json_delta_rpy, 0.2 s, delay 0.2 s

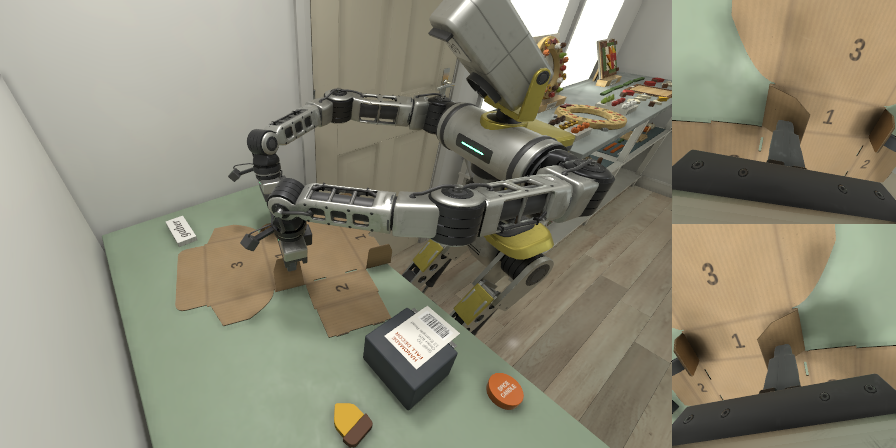R 574 -177 53, 1 19 -98, -4 -98 -19, 0. L 582 15 53, -1 -19 -98, -4 -98 19, 0. Base. Camera 688 545 580, -30 -73 -61, -93 37 1

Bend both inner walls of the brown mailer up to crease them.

{"right": {"position": {"x": -6.3, "y": -40.2, "z": 3.0}, "rotation": {"roll": -2.6, "pitch": 0.2, "yaw": 0.0}}, "left": {"position": {"x": -3.3, "y": 40.3, "z": 2.9}, "rotation": {"roll": 2.7, "pitch": -0.4, "yaw": 0.1}}}
